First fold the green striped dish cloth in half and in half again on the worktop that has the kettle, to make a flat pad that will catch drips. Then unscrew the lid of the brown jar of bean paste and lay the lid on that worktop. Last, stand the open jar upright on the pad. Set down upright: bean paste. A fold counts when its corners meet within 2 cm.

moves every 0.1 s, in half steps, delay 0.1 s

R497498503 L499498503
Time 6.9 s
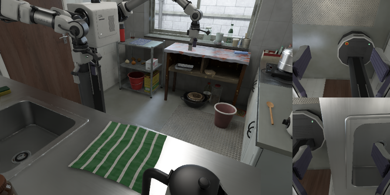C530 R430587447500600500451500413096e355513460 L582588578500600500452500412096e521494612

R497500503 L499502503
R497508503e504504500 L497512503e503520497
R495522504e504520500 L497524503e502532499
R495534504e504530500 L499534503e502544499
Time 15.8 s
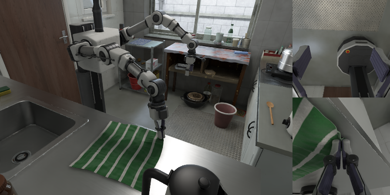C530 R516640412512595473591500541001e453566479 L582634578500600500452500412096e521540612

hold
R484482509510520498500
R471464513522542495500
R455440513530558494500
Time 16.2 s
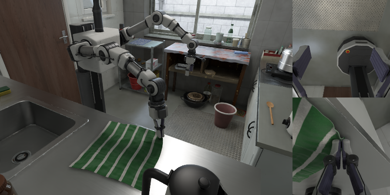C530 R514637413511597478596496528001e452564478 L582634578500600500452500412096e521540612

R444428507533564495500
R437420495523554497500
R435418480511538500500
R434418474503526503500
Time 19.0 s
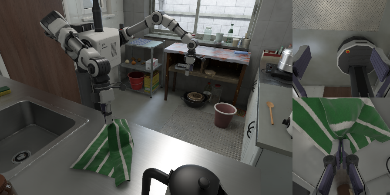C530 R460614404511597476568475431001e400532467 L582634578500600500452500412096e521540612

hold
hold
R499496503
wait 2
R480488513499516494500
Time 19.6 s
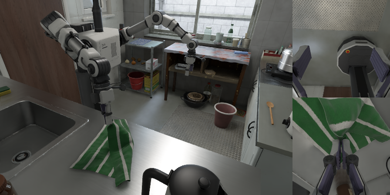C530 R460614404511597476568475431001e400532467 L582634578500600500452500412096e521540612

R458478525501534487500
R433464536503552481500
R420458541505564481500
R427462538506560484500
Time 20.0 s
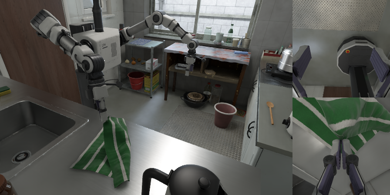C530 R451609408514595473544470416001e378532467 L582634578500600500452500412096e521540612

R446472530506546489500
R473486518505526496500
R491494508
hold
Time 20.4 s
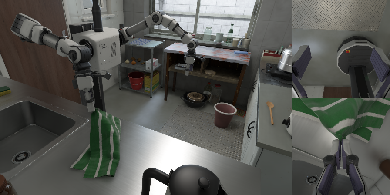C530 R442605413514595473518470406001e368534467 L582634578500600500452500412096e522540612

hold
hold
hold
hold
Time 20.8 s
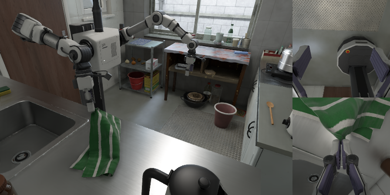C530 R442605413513595473518471406001e368534467 L582634578500600500452500412096e521540612

R498498505
hold
hold
hold
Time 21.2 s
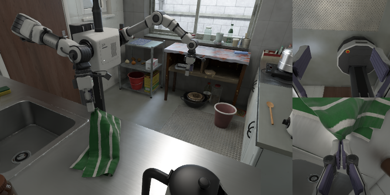C530 R442605413513595473518471406001e368535467 L582634578500600500452500412096e521540612

R504508518497498499500
R513518536496494500500
R523530558496490500500
R530538568496488500500
R527536562496488500500
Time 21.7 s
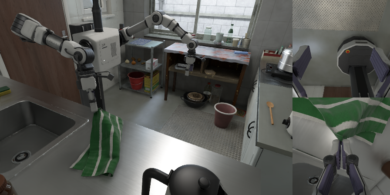C530 R445610421514594471522468408001e369533467 L582634578500600500452500412096e521540612

R518526547497492499500
R508512527499496498500
R500504511
hold
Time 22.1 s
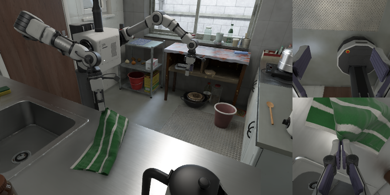C530 R449615429516594469526466410001e370533467 L582634578500600500452500412096e521540612

hold
hold
hold
hold
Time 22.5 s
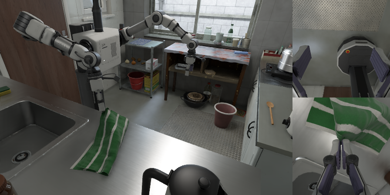C530 R449615429516594469526466410001e371533467 L582634578500600500452500412096e521540612

R501496502
hold
hold
hold
R485500505504498505500
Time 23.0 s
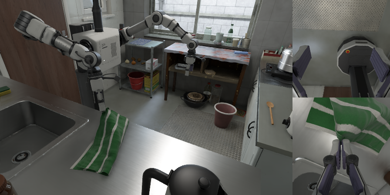C530 R449615428516594469527466410001e371532467 L582634578500600500452500412096e521540612

R470504506509496511500
R461506506511496515500
R464510507509496516500
R483520512499494507500
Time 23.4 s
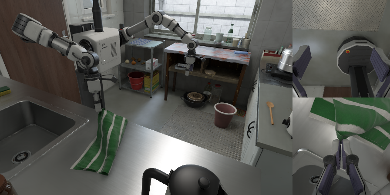C530 R443616429509597476532475409001e368535466 L581634578500600500452500412096e521540612

R504530518486492497500
R517542525474490490500
R524550529465488485500
R528552529462486482500
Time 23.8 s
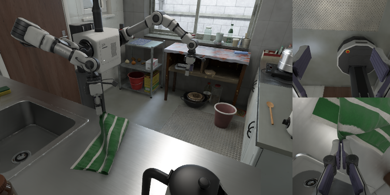C530 R446625433515591461536458416001e367540464 L582634578500600500452500412096e521540612

R528550529463486481500
R524540525470488482500
R517530519477490486500
R507514512
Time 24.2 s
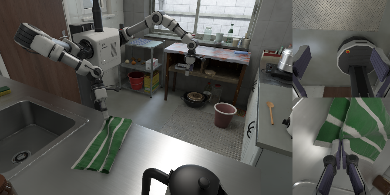C530 R451634437529578444537437431001e373544460 L582634578500600500452500412096e521540612

hold
R499496503499500498500
hold
hold
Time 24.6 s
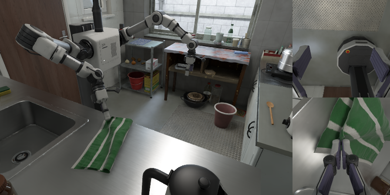C530 R451635438530576443536436433001e373544460 L582634578500600500452500412096e521540612

hold
R494486496505502502500
R490470487515504504500
R485450476527508508500
R481432467537512510500
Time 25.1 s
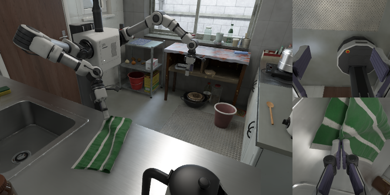C530 R450630435526583451536444425001e367545461 L582634578500600500452500412096e521540612

R479420461542516512500
R479416461543516514500
R478416464539516514500
R475418467532516512500
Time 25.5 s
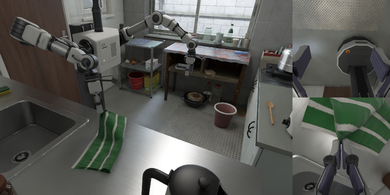C530 R445613426514596475530472409001e367535466 L582634578500600500452500412096e521540612

R470426472527514512500
R469440479524512511500
R475460487517508510500
R481476495510504509500
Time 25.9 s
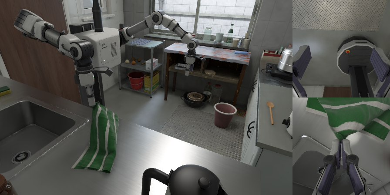C530 R440601421506599492524490403001e372530469 L582634578500600500452500412096e521540612

R489488500504500505500
hold
hold
hold
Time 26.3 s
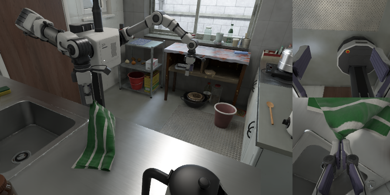C530 R439600421504600494524493403001e373530469 L582634578500600500452500412096e521540612

hold
hold
R498500505
hold
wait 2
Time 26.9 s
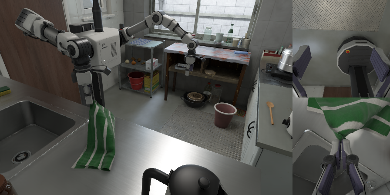C530 R439600421504600494524493403001e372530469 L582634578500600500452500412096e521540612

R497494497
R493490490
R489484481502500499500
R486480473503500501500
R484478472
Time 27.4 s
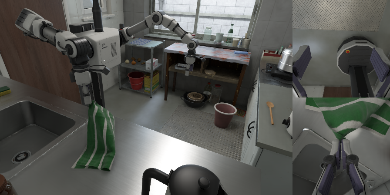C530 R437598417504600495524494403001e373530468 L582634578500600500452500412096e521540612

R483476477502500504500
R485480487503500503500
R489486496
R494492501
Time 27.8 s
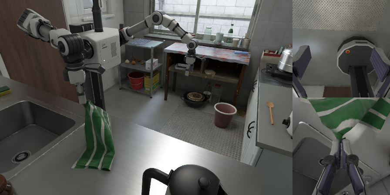C530 R434594413503600497525496403001e375530468 L582634578500600500452500412096e521540612

hold
R499498503
hold
hold
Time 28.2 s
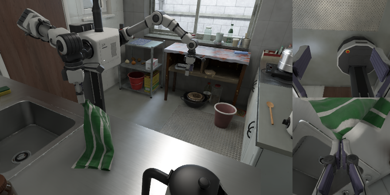C530 R434594412502600497525496403001e375530468 L582634578500600500452500412096e521540612

R495496504495500504500
R492494506490500507500
R490492507486500508500
R488490507483500512500
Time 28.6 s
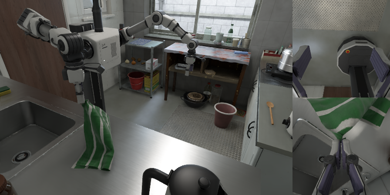C530 R433594412499600492525493403001e374529469 L582634578500600500452500412096e521540612

R487490506485500511500
R491492504489500509500
R493496505493500505500
R497498503
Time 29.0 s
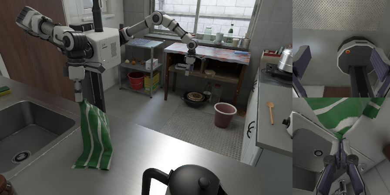C530 R431592413492598483526485404001e373528470 L582634578500600500452500412096e521540612

hold
hold
hold
R505508511503498497500
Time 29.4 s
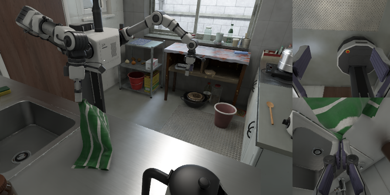C530 R431593413492598482526485404001e373528470 L582634578500600500452500412096e521540612

R514524518507496491500
R525546528510490487500
R534562538512486482500
R535572546505484482500
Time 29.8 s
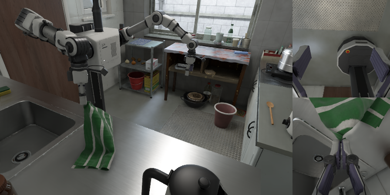C530 R436602418501599488531489405001e372531468 L582634578500600500452500412096e521540612

R531574552498482486500
R524574555491480489500
R517574554485480491500
R512572552483480492500
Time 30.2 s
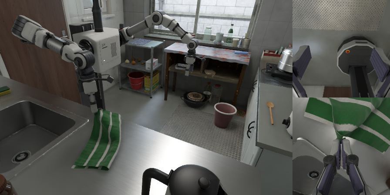C530 R442618428511598484542481411001e367538465 L582634578500600500452500412096e521540612

R508570549483482492500
R507562545484482494500
R503554542485484496500
R501538532489488496500
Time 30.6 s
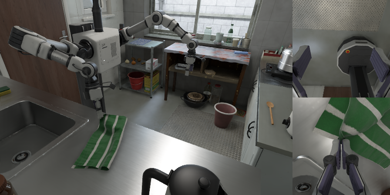C530 R444631436517595474552469420001e363548461 L582634578500600500452500412096e521540612

R500524520494492496500
R498510510497496499500
R498502505498498501500
hold
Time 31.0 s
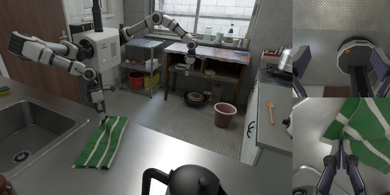C530 R444635439520594472554466423001e362551460 L582634578500600500452500412096e521540612

hold
hold
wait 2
R496496502
hold
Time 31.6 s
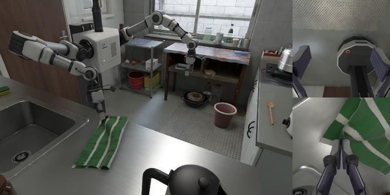C530 R444635439520594472554466423001e362551460 L582634578500600500452500412096e521540612

hold
hold
R496502506
R496506511
R496512515
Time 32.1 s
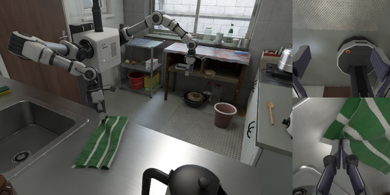C530 R444636439520594472554466423001e361552460 L582634578500600500452500412096e521540612

R496516517
R496516515
R498510510500500500525
R502502499
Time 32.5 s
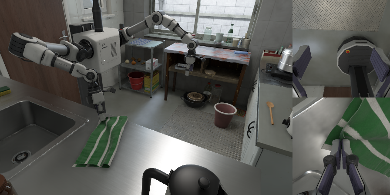C530 R444639442520594472554466423005e362552459 L582634578500600500452500412096e521540612

R509494490
R507480491
R503468497
R498462501
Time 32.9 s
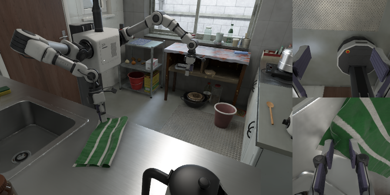C530 R445636440519594472554466423026e364548460 L582634578500600500452500412096e521540612

R498466501503500501500
R503480492513500510500
R511494480526500519500
R520508472535500526500
